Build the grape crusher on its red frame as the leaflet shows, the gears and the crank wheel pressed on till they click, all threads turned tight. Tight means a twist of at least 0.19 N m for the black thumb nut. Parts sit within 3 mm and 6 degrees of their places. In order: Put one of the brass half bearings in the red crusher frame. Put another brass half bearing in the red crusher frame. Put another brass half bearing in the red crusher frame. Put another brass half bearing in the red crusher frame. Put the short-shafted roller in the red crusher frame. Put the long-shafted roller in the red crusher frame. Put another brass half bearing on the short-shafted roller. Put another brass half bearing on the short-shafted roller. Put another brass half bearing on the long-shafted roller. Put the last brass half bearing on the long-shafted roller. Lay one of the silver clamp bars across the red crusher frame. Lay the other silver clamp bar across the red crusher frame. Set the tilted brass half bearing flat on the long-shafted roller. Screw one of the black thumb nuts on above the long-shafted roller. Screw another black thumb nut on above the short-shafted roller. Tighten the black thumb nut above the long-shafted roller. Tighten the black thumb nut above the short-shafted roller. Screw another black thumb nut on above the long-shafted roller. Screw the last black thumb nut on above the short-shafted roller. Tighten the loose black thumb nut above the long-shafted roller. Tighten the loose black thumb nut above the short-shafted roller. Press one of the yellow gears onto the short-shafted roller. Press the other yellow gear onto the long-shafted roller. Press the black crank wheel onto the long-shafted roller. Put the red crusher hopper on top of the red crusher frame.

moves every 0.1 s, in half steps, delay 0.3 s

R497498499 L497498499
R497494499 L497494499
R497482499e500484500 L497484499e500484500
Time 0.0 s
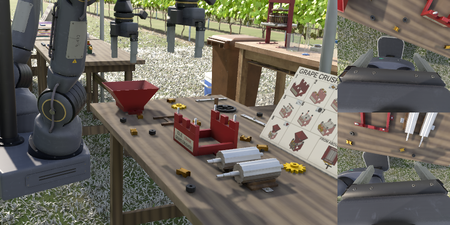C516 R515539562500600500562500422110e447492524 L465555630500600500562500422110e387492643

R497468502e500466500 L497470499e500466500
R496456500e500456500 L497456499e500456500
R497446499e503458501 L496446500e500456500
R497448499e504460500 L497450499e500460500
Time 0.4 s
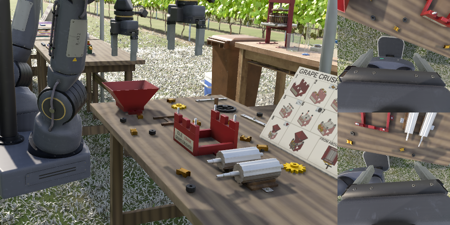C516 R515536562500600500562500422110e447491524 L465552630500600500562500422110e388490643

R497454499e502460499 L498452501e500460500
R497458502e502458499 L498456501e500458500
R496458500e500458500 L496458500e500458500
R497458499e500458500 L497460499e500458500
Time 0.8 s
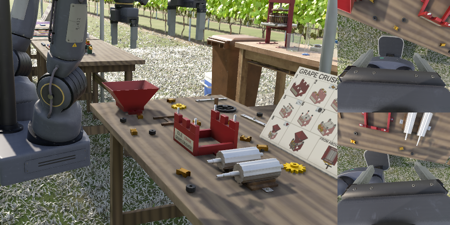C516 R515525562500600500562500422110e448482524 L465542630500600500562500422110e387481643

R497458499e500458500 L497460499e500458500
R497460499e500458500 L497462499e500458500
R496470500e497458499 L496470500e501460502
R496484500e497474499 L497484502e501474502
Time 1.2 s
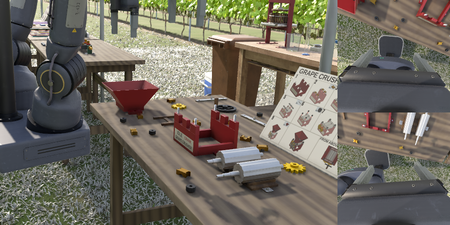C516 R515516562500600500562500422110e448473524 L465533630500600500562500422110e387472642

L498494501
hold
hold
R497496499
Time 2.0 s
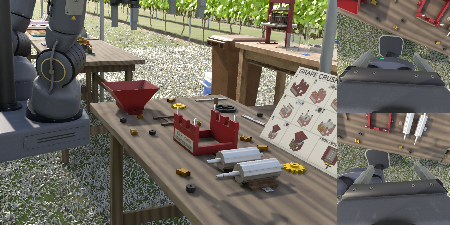C516 R515511562500600500562500422110e447465524 L465528630500600500562500422110e388464643

R471552544501480497500 L484518557499526498500
R463572561499476498460 L478524578499536498460
R455586571500470500463 L474530590502542499460
R452598578501466502500 L476532589502542499500
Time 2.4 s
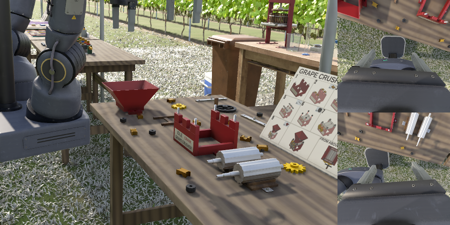C516 R512517566500600500568500427089e447464524 L463530636500600500555500416092e386464644

R454596577502466499500 L480526572500536500500
R452600578502466499500 L483518556500526500500
R452598578502466499500e593532516 L489510535502516499500
R453600579500466500500e606542529 L493504519502510499500
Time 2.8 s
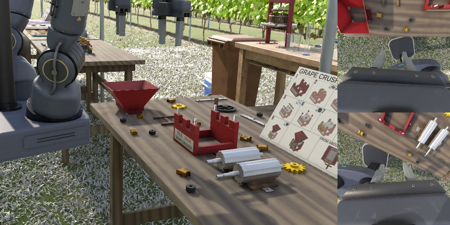C516 R503537582500600499583500444044e451466524 L459537654500600500528500404045e382465650

R453600579501466502500e605548549 L496502505
R453598579503466501500e597552566
R452598578502466499500e588558582
R453600579502466499500e578564597
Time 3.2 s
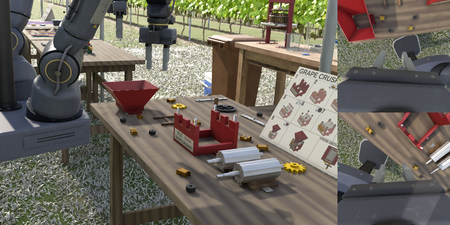C516 R494559599500600499595500467044e471472528 L457539661501600500516500401045e380465653

R455598578502466499500e562566605
R455598578502466499500e550570613
R456598576500466500500e537574614 L497498499
R463592561500470500500e524568596
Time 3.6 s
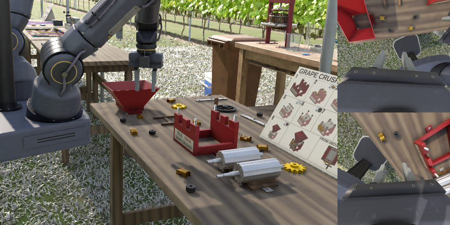C516 R484581617500600500600500493044e490485545 L457539661501600500516500401045e380466653

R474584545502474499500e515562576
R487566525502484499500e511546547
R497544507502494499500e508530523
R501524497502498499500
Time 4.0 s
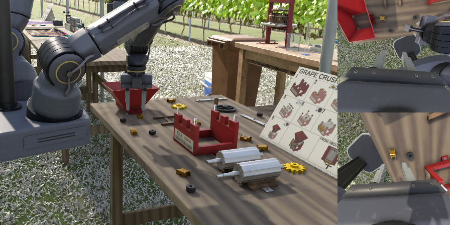C516 R475603632500600499598501517044e499500569 L457539661501600500516500401045e380465653

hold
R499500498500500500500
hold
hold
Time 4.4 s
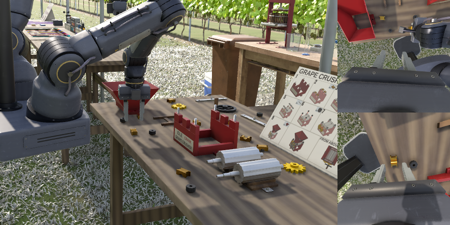C516 R474611634500600500597500523044e500507576 L457539661501600500516500401045e380465653

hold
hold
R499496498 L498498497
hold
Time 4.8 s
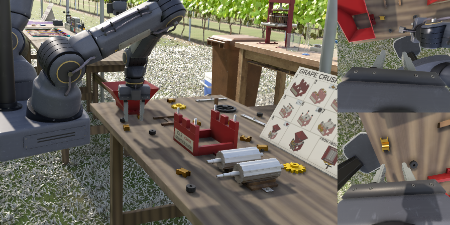C516 R474611634500600500597500523044e500507576 L457539661501600500516500401045e380465653

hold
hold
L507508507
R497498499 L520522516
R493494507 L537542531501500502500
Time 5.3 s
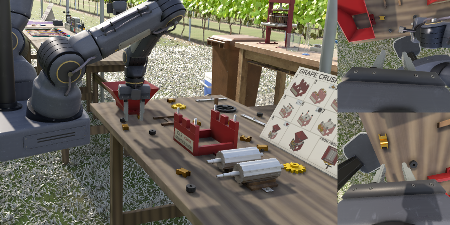C516 R474611634500600500597500523044e500507576 L457539661501600500516500401045e380465653

R486488519 L550558542
R473478536500498500500 L556566547500502500500
R463472550 L555564546
R461488551 L541548535
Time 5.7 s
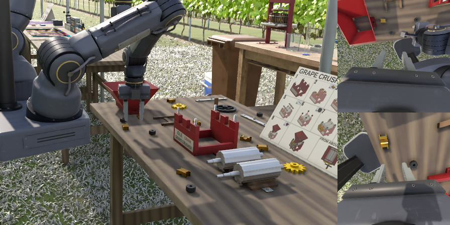C516 R474611635500600500597500523044e500507576 L462544665500600500516500401045e386467655

R468510539500498500500 L526530522
R481522522 L511512510
R494524506
R500516500e505516504 L498498497
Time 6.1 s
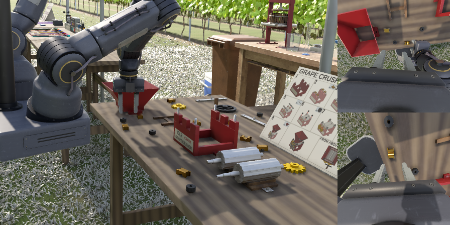C516 R467607644500600500597500524044e496507584 L474557674499600500515500401045e401474659

Re506514501 L498498497500502500500
hold
L499498498500500500500
R499500498
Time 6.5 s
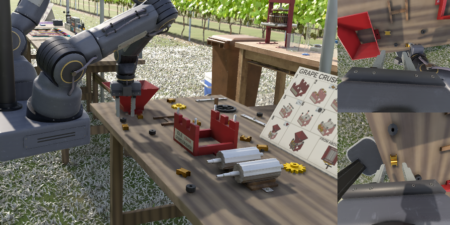C516 R465612647500600500597500525044e495511589 L475559676500600500515500401045e402476660

R499508498
R499520498
R499536498
R499546498
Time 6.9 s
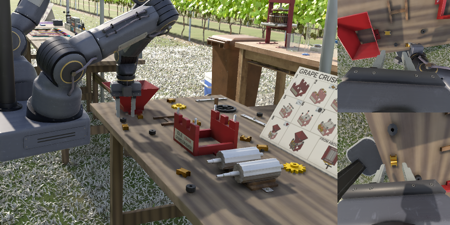C516 R465612647500600500597500525044e496511589 L475559676500600500515500401045e402476660

R499540498
R499526498
R500512500
hold
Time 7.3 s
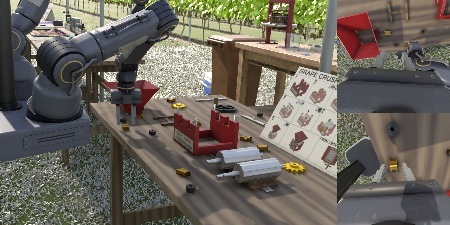C516 R465620647500600500597500524044e496515591 L475559676500600500515500401045e402476660

hold
hold
R499498498500502500460
R499498498500502500460
R499498498500500500460
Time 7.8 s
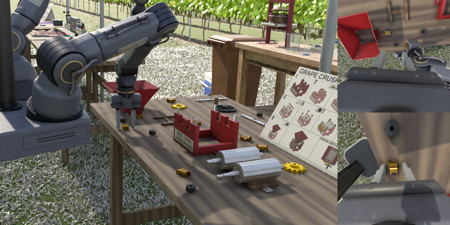C516 R465623647500600500597500525044e496517593 L475559676500600500515500401045e402476660

hold
R497500499500500500460
R497500499500500500473
hold
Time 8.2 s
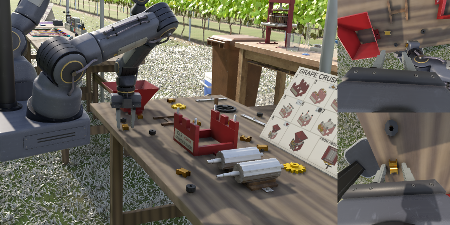C516 R465623647500600500597500524035e496517592 L475559676500600500515500401045e402476660

hold
R499490498
R499476498
R498452494502494499500
R496426486502482499500e505462466
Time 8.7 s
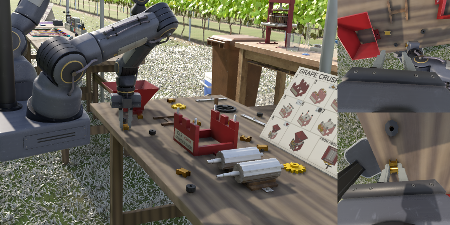C516 R465623647500600500597500524020e496517593 L475559676500600500515500401045e402476660

R494406464500470500500
R491398437498462501500
R488400422498462501500
R488412425500464500500e499444417
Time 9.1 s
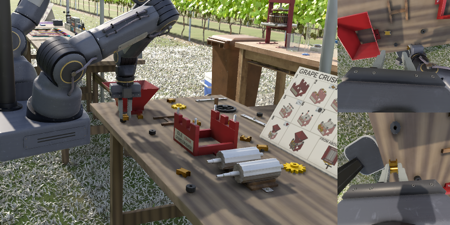C516 R465610645500600501594500533020e496511588 L475559676500600500515500401045e402476660

R491434442500472500500e499464435
R494456461498482501500
R496476479498490501500
R497490492
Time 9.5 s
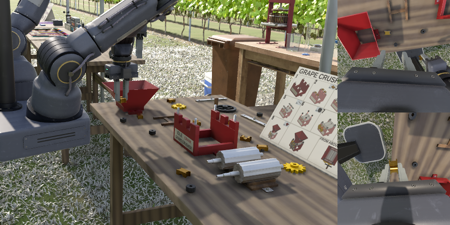C516 R462590630500600501582499557020e496497571 L475559676500600500515500401045e402476660

hold
hold
hold
hold
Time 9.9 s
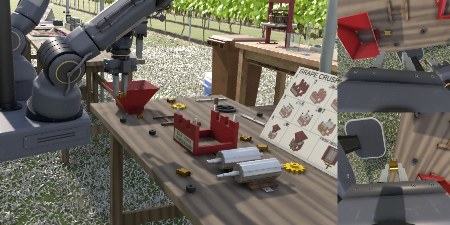C516 R462586626500600500578500562020e495493564 L475559676500600500515500401045e402476660

R497500499
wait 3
B502498498
B510491490
B520482480
B529473471
B536467464
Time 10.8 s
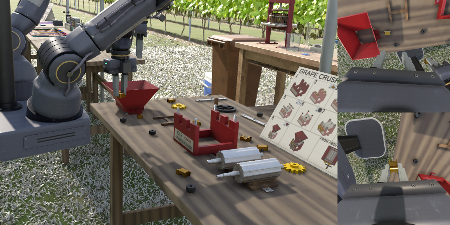C516 R462586626500600500578500562020e496493564 L476559676500600500515500401045e403476660

B541461458
B543459457
B544458456
B540462459
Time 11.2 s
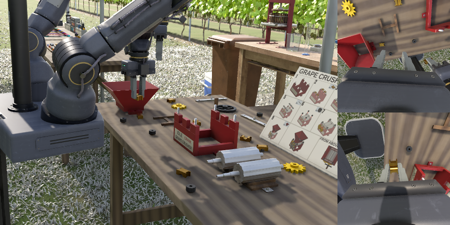C516 R482586619500600500583500555020e511494554 L500559667500600500506500400045e426476657

B535467463
B528474470
B519482480
B509492492
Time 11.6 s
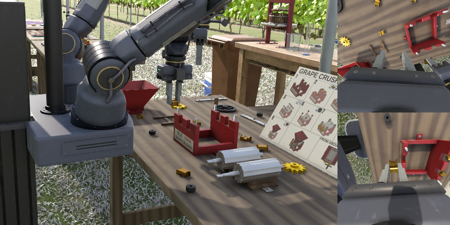C516 R513586603499600500590500544020e532493535 L536559648499600500493500400045e461476649

R492496503499500498500
hold
hold
hold
